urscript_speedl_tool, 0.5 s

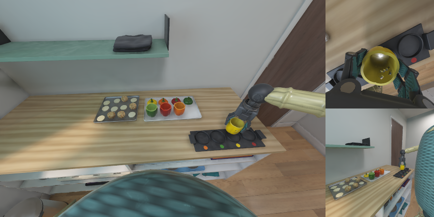R 426 521 379, 0 100 1, 76 0 -64, 75. Base. Head 11 45. Camera 1438, 0 71 70, 100 0 0

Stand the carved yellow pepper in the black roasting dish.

speedl(in_tool([-0.015, 0.042, -0.006, -0.01, -0.01, 0.04]), a=5)
rq_move(96)
set_base([0.000, 0.000, 0.000])
set_head([0.00, 0.00])
